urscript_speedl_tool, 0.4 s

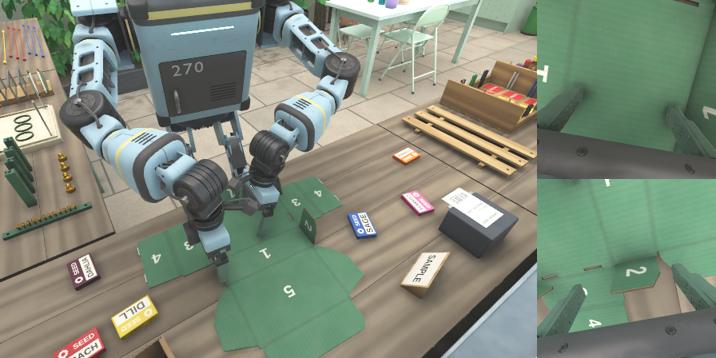R -121 565 398, -3 100 4, 46 5 -88, 110. L -47 617 550, -23 97 -12, -46 0 89, 105. Base. Camera 634, 0 66 75, 100 0 0

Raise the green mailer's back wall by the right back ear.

speedl(in_tool([0.000, 0.003, 0.033, 0.00, 0.00, 0.00]), a=5) # right
rq_move(0) # right
speedl(in_tool([0.000, 0.000, 0.000, 0.00, 0.00, 0.00]), a=5) # left
rq_move(12) # left
set_base([0.000, 0.000, 0.000])
